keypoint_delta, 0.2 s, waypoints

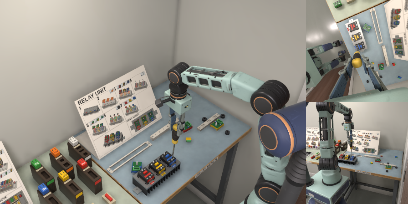R 136 1106 1119, 3 100 1, -63 1 78, 31. Base. Camera 1382, 2 65 76, 100 -4 0

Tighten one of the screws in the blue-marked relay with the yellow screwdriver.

R501500500503500526491500482
